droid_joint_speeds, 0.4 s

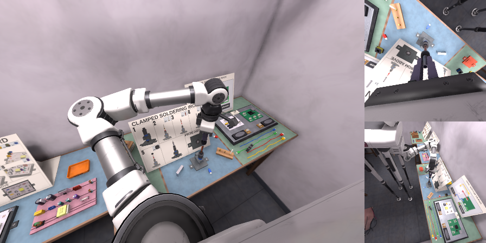R joints -29 101 76 128 73 94 -157, 529 -218 255, 0 0 -100, -83 56 0, 12. Torso joints 668. Base. Camera 247 -24 681, 67 -21 -71, -30 -95 0

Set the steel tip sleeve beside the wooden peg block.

[0.01, 0.01, -0.01, -0.01, -0.02, 0.00, 0.00, 1.00, 0.000, 0.000, 0.000, 0.000]
